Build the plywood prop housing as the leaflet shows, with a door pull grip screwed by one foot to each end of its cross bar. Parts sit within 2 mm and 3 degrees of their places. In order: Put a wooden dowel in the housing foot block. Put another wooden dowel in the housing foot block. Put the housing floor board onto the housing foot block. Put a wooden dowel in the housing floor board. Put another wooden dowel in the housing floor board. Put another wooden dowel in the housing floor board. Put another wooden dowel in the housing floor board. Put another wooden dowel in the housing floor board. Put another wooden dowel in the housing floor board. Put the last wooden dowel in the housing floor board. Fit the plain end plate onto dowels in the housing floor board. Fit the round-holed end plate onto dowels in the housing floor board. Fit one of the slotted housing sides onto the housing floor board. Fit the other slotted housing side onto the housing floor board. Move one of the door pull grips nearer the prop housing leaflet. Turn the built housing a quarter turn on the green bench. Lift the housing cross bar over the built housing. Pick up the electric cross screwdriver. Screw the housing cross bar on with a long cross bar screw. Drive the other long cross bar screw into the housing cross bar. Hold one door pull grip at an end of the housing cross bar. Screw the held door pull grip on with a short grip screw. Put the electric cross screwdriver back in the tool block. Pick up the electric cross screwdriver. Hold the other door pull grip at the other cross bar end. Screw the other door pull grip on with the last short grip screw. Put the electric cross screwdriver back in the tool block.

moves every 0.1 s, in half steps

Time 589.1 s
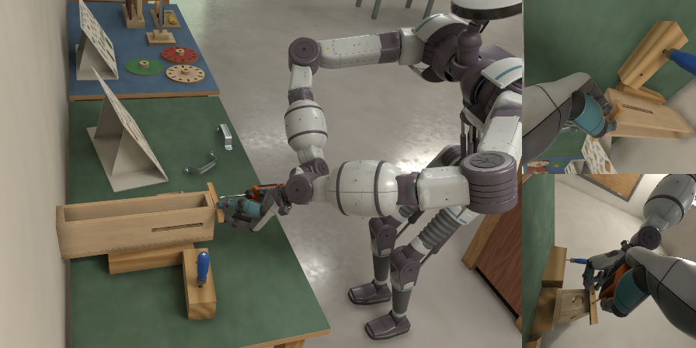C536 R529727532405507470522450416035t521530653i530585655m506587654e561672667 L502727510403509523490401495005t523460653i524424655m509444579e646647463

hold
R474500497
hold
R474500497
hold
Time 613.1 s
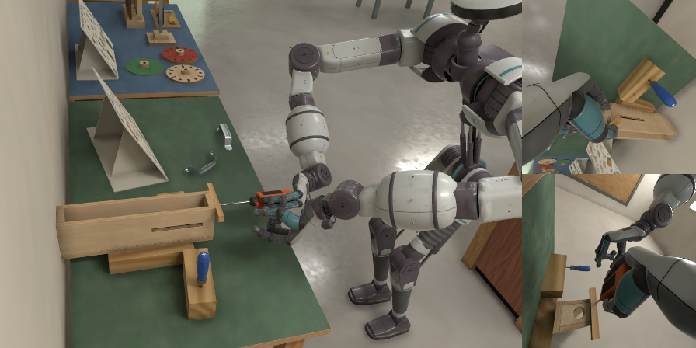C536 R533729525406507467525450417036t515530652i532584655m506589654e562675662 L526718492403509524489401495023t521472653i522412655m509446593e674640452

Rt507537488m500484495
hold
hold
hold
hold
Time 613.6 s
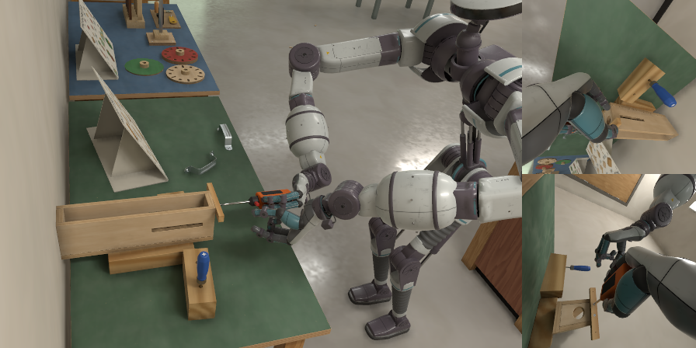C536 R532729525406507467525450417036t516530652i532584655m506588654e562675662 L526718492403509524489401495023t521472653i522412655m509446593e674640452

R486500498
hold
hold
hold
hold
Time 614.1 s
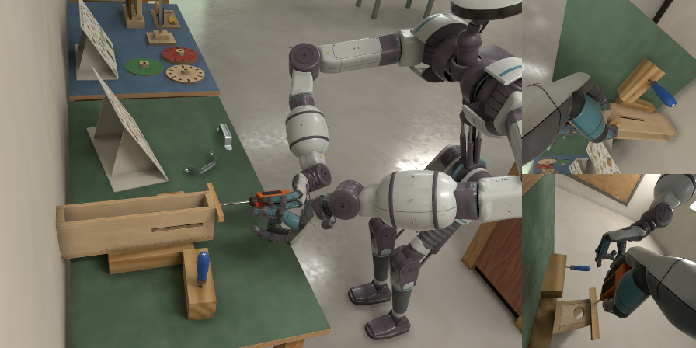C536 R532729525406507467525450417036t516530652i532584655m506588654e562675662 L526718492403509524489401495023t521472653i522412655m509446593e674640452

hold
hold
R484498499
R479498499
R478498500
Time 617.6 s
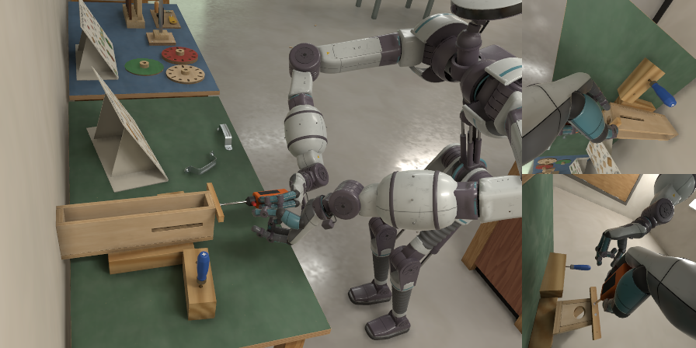C536 R530728524406508467525449418036t516530652i530584654m507589654e562676663 L526718492403509524489401495023t521472653i522412655m509446593e674640452

hold
R471498499
hold
hold
R496502500500500500500
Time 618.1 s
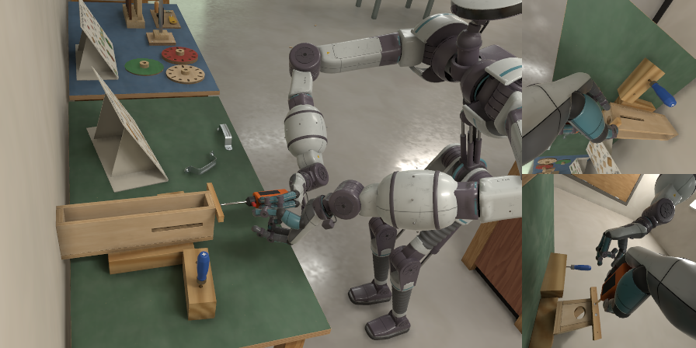C536 R530729524406508466525450417036t515530652i530584654m507589654e562676663 L526718492403509524490401495023t521472653i522412655m509446593e674640452

hold
hold
hold
hold
R501500502
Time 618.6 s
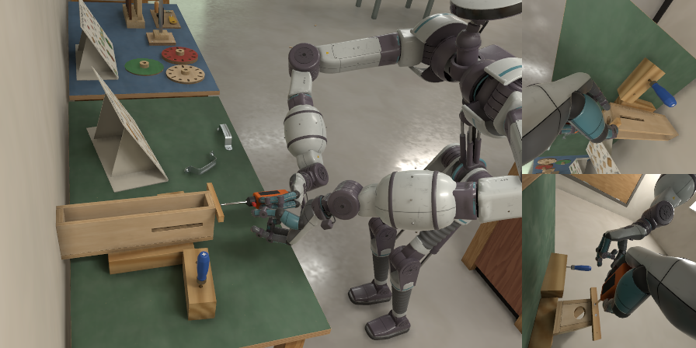C536 R530729524406507466526451417036t516530652i530584654m507588654e562676663 L526718492403509524489401495023t521472653i522412655m509446593e674640452

R509500505
R524500508e500500504
R536500511e501500506
R540496510t504538487m500488496e501502506
R534498510e501504506
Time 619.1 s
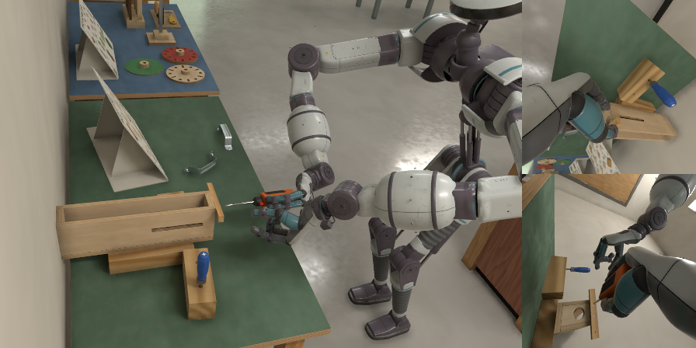C536 R537729526406508466525450417036t519529652i529584655m506587654e562676665 L525718492403509524489401495023t521472653i522412655m509446593e674640452

R520498506
Rt503538487
hold
hold
Rt503538487
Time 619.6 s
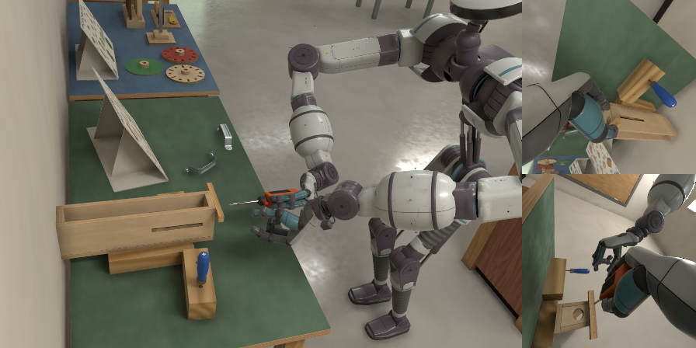C536 R539729527406508467525450417036t518529652i529584654m506587654e562677665 L525719492403509524489401495023t521472653i522412655m509446593e674640452

hold
R502498499499500498500
R503500496497504493500t502537488m501487496
R505502496493510486500
R508502494490516478500
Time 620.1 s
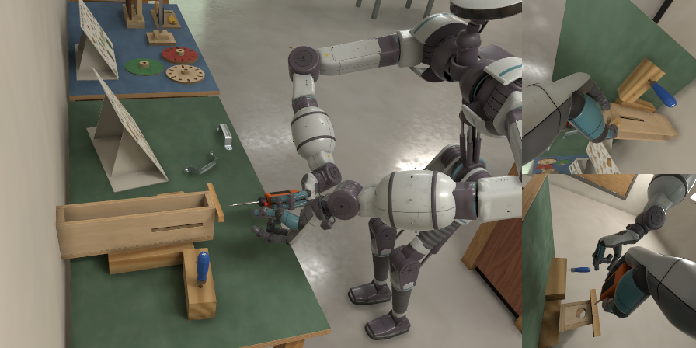C536 R540729527405513470518445418036t517530652i529584654m506587654e563679664 L525719492403509524489401495023t521472653i522412655m509446593e674640452

R510500493488520475500
R505498497488520470500e508526485
R497496504487520468500
R487492511487522468500
R480490518487522468500
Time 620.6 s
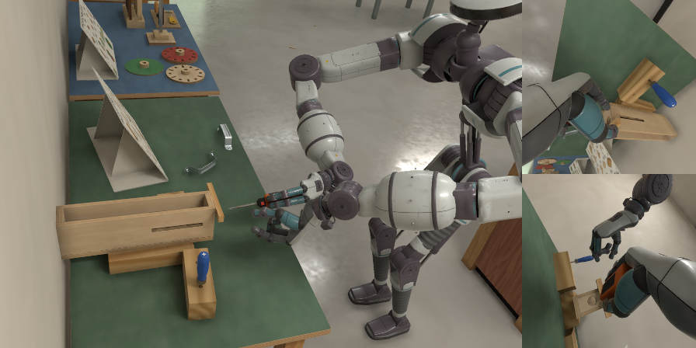C536 R539730528408537485486436424036t516530652i529584654m506588654e565686662 L525719492403509524489401495023t521472653i522412655m509446593e674641452

R470486525488520470500e501504515
R462484532490520469500t502537488e497494521
R453478536489520468500e497490526
R448474539489520468500e497488530
R443470543491520467500e495484531
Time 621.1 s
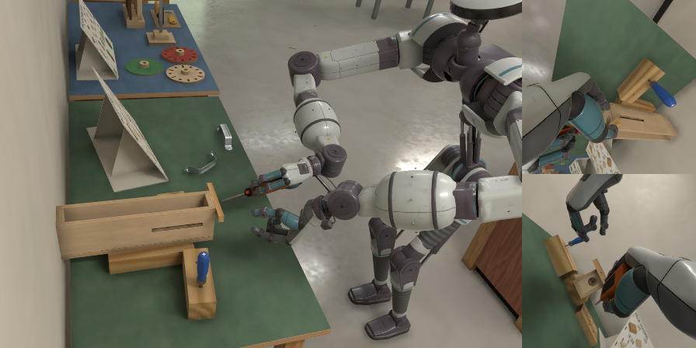C536 R528726537421561496455438436036t515530652i529584654m506588654e565685668 L525718492403509524489401495023t521472653i522412655m509446593e674640452

R438468543491520467500e492480530
R434466543492522469500e493478528
R430466540493522468500e493476521
R427468533493520468500e493472512
R422472526493520468500e492472502
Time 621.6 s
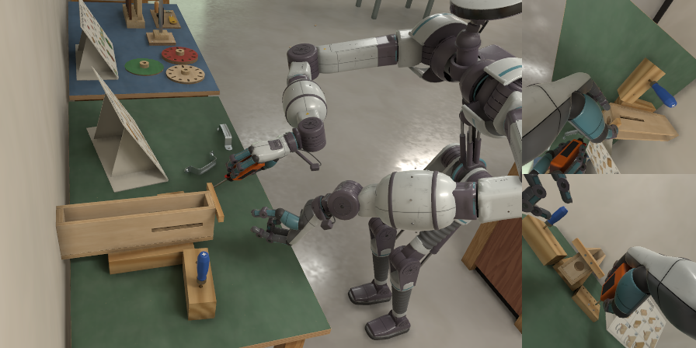C536 R511720547442581505428451450036t515530652i529584654m506588654e563680675 L525719492403509524489401495023t521472653i522412655m509446593e674640452

R417476513495522467500e491474482
R419488501497522466500e493480461
R425502487498518472500e495486449
R437510479499514480500e499490443
R457514481501510488500e502496453
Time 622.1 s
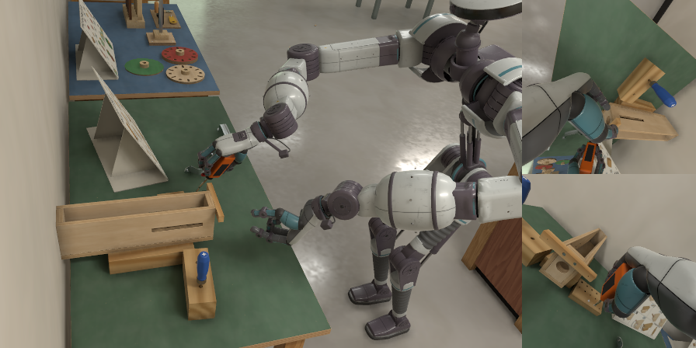C536 R492721546466593511411471465036t514530652i529584654m506588654e562675665 L525719492403509524489401495023t521472653i522412655m509446593e674640452

R476512487502506495500
R490506494501502497500
R495502498
hold
R500500500501500502500
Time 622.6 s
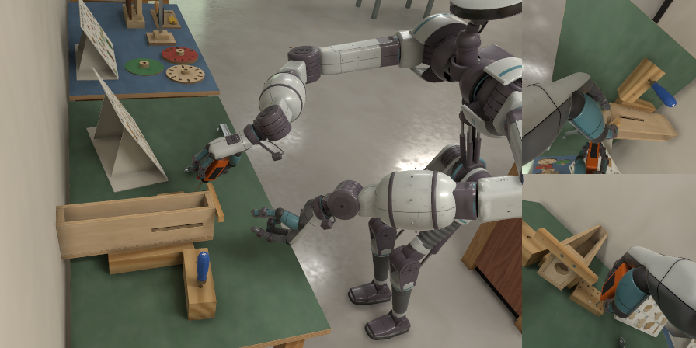C536 R490722545468594512410473466036t514530652i529584654m506588654e562675660 L525719492403509524489401495023t521472653i522412655m509446593e674640452

hold
R502498499
hold
hold
R489510490497498499500
R479522484495498498500
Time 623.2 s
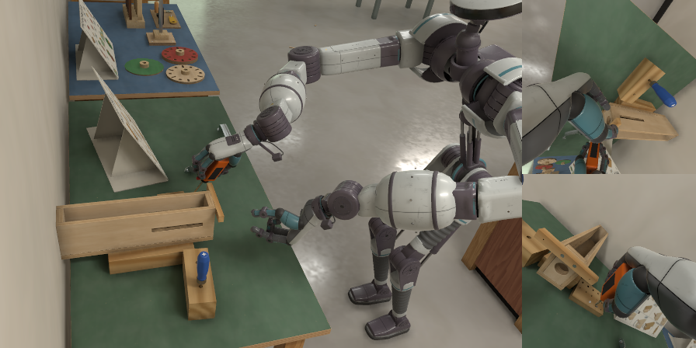C536 R489723544467594512410473466036t514530652i529584654m506588654e562676659 L525718492403509524489401495023t521472653i522412655m509446593e674640452

R480528485496498500500
R486520494
R493510499
R499504503
hold
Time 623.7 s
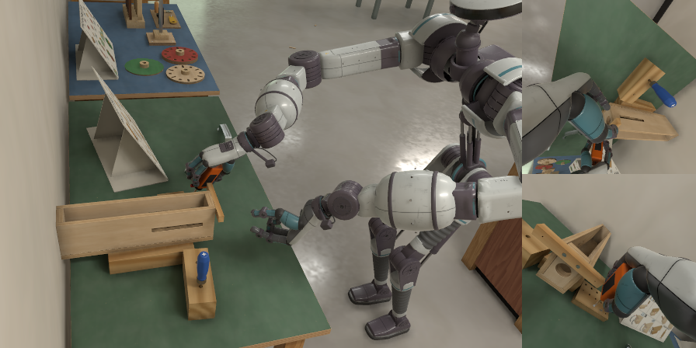C536 R486728542467594510410473465036t514530652i529584654m506588654e563678657 L525719492403509524489401495023t521472653i522412655m509446593e674640452

hold
hold
hold
R498502501
R498506501
R498508501
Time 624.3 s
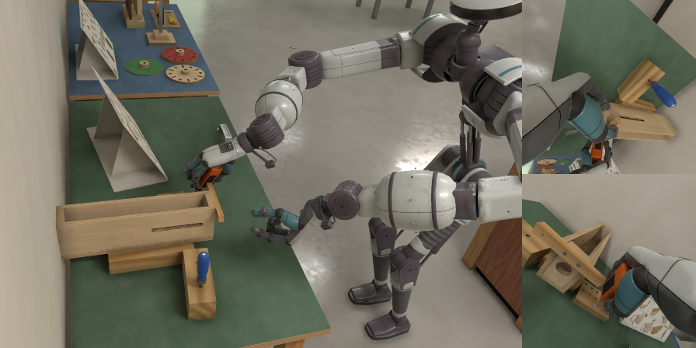C536 R486729542467594510410472465036t514530652i529584654m506588654e563679657 L525719492403509524489401495023t521472653i522412655m509446593e674640452

R498506501
R499504503
R499504503
R498506501e498496501
R496506502
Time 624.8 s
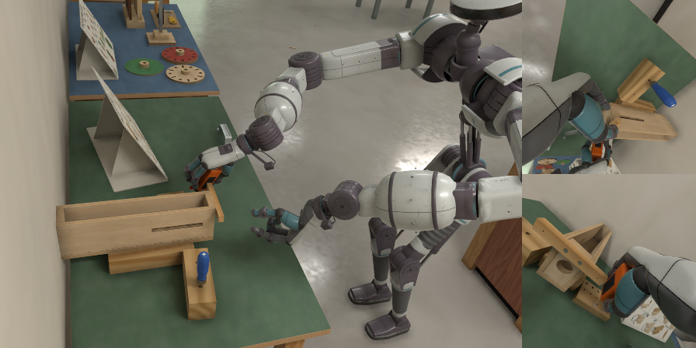C536 R485731542467594509410472465036t514530652i529584654m506588654e563679657 L525718492403509524489401495023t521472653i522412655m509446593e674641452

R501498502
hold
hold
hold
hold
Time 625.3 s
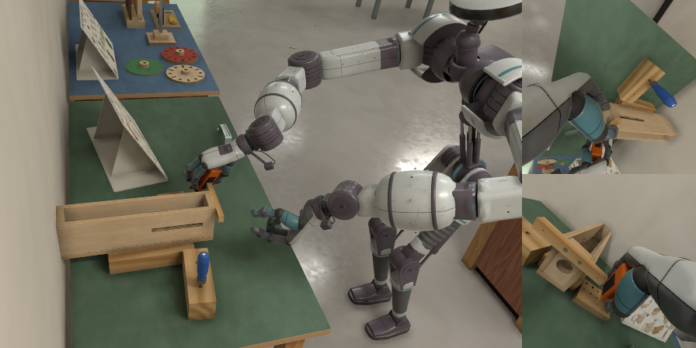C536 R485731542467594509410472465036t514530652i529584654m506588654e563679658 L525719492403509524489401495023t521472653i522412655m509446593e674641452

R502496499
R500498500
R500500500
R498504501
R498504501
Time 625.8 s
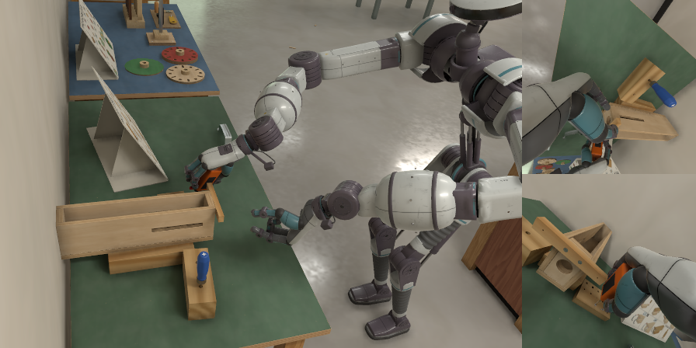C536 R485731542467594509410472465036t514530652i529584654m506588654e563679657 L525719492403509524489401495023t521472653i522412655m509446593e674641452

R498504501
hold
hold
hold
hold
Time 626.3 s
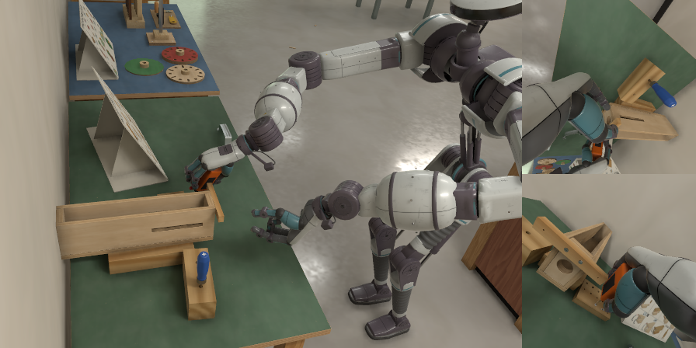C536 R485731542467594509410472465036t514530652i529584654m506588654e563679657 L526718492403509524489401495023t521472653i522412655m509446593e674641452

hold
R499502503
R503494501
R505484497
R509474496
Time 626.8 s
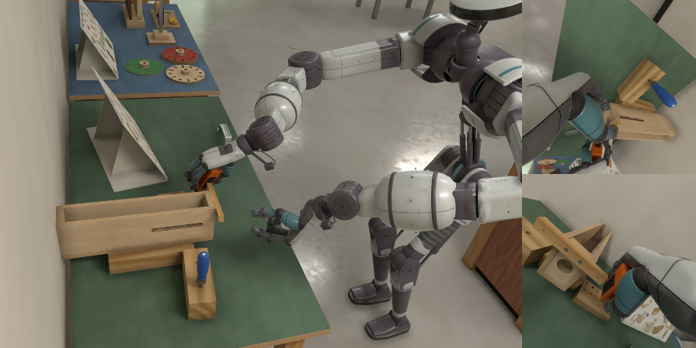C536 R485730542467594509410472465036t514530652i529584654m506588654e563679658 L525719492403509524489401495023t521472653i522412655m509446593e674641452

R513466494
R513468494
R511474495
hold
R502494499
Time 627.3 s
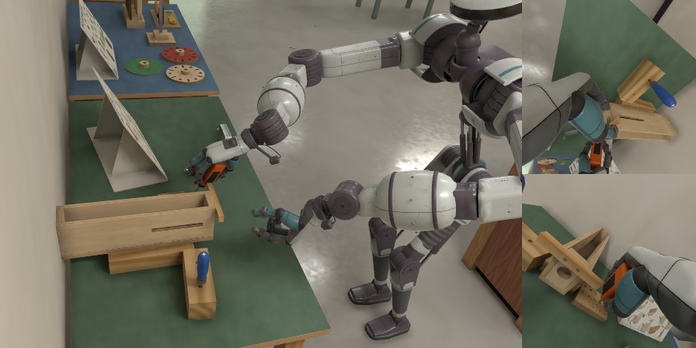C536 R488724541467594509410472465036t514530652i529584654m506588654e563677657 L525718492403509524489401495023t521472653i522412655m509446593e674641452

hold
hold
hold
hold
Lt500503501i500496501m500500503
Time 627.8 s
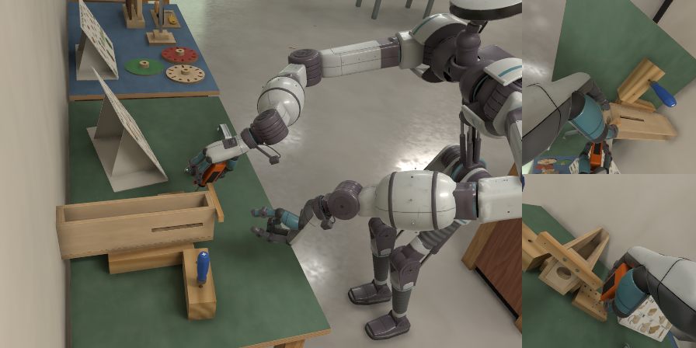C536 R488724541467594509410472465036t514530652i529584654m506589654e563677657 L525719492403509524489401495023t521472653i522412655m509446593e674641452

Lt500514502i500484502m499497520
Lt500528502i501471501m497474548
Lt501531500i504466498m497445557
Lt500528497i507477497m498435540
Lt500517497i507486497m500449516
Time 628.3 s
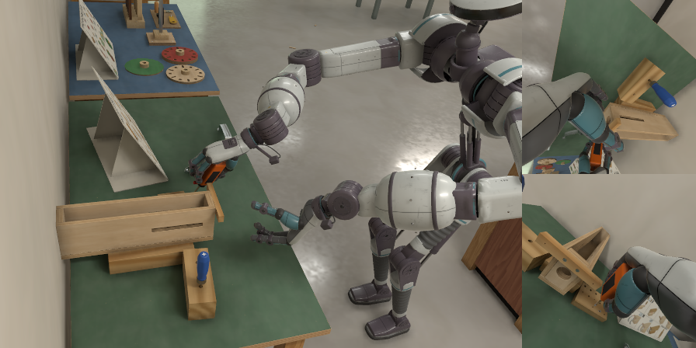C536 R488724541467594509410472465036t514530652i529584654m506589654e563677657 L525719492403509524489401495097t522505654i526376655m505399653e674641452

Lm500471501
hold
hold
hold
hold
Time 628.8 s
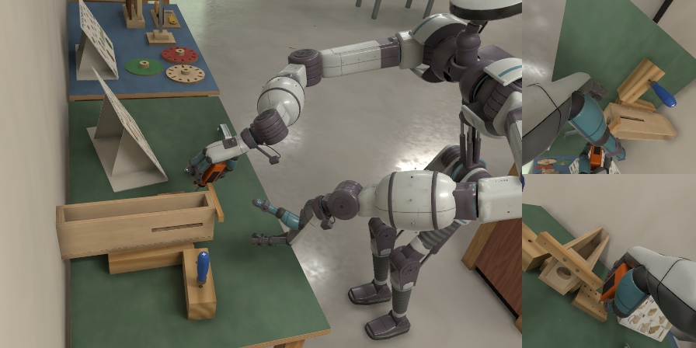C536 R488724541467594509410472465036t514530652i529584654m506589654e563677657 L525719492403509524489401495119t521513652i530370653m506370654e674641452

hold
hold
Rt505537488i500475492m500485495
hold
hold
hold
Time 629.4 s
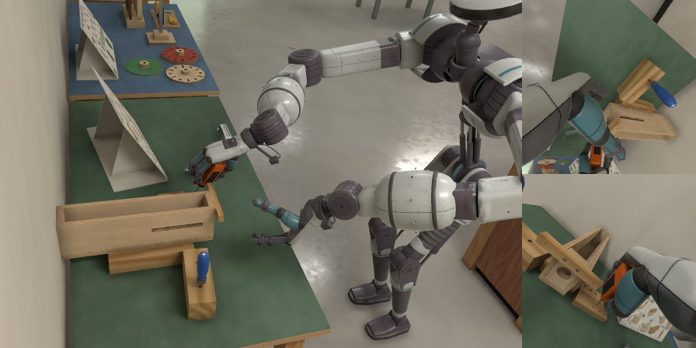C536 R488724541467594509410472465035t514530652i530584655m506588654e563677657 L525719492403509524489401495119t521513652i530370653m506370654e674641452

hold
hold
hold
hold
hold
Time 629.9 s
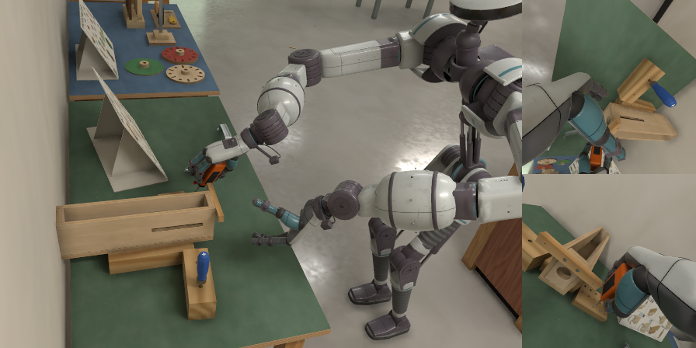C536 R488724541467594509410472465035t514530652i530584655m506588654e563677657 L525719492403509524489401495119t521513652i530370653m506370654e674641452

hold
hold
hold
hold
hold
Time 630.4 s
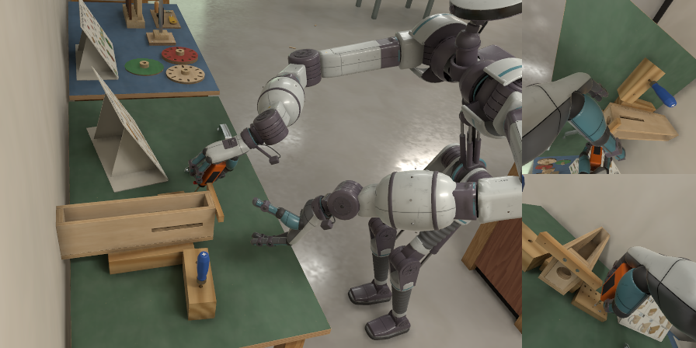C536 R488724541467594509410472465035t514530652i530584655m506588654e563677657 L525719492403509524489401495119t521513652i530370653m506370654e674641452

hold
hold
hold
hold
hold
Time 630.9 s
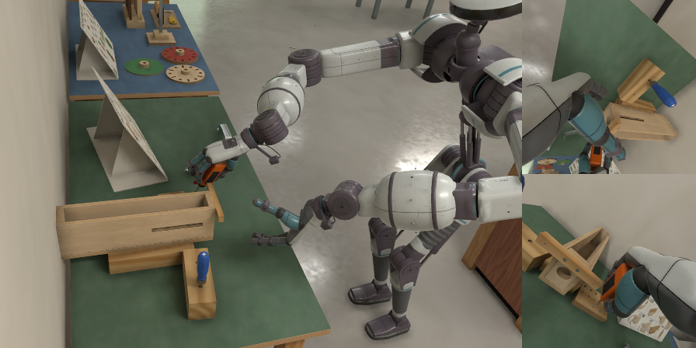C536 R488724541467594509410472465035t514530652i530584655m506588654e563677657 L525719492403509524489401495119t521513652i530370653m506370654e674641452

hold
hold
hold
hold
Rt506537488
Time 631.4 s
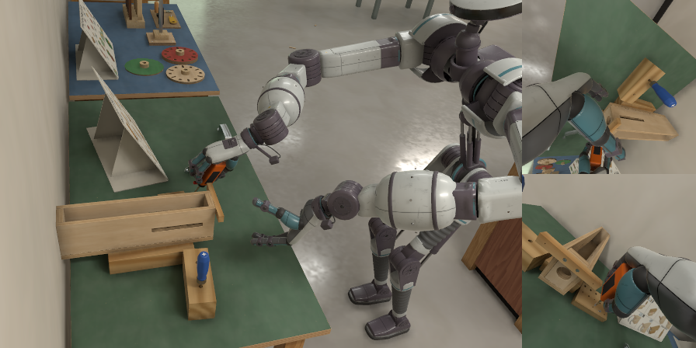C536 R488724541467594509410472465035t514530652i530584655m506588654e563677657 L525719492403509524489401495119t521513652i530370653m506370654e674641452

hold
hold
hold
hold
hold
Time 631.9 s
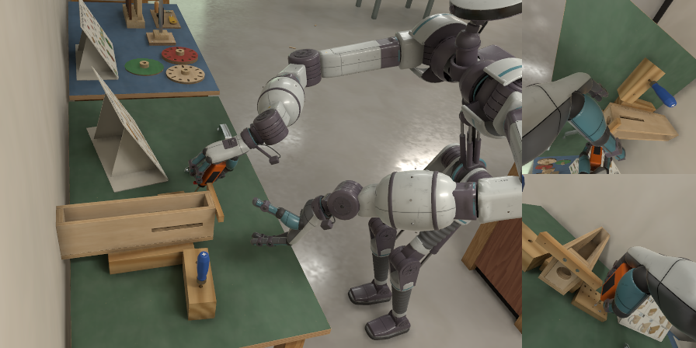C536 R488724541467594509410472465036t514530652i530584655m506588654e563677657 L525719492403509524489401495119t521513652i530370653m506370654e674641452

hold
hold
hold
hold
hold
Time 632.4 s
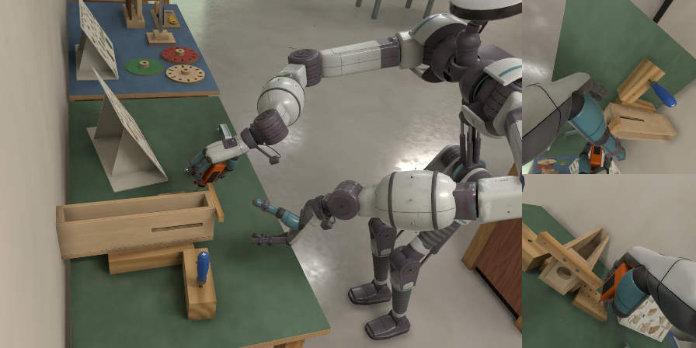C536 R488724541467594509410472465036t514530652i530584655m506588654e563677657 L525719492403509524489401495119t521513652i530370653m506370654e674641452

hold
hold
hold
hold
hold
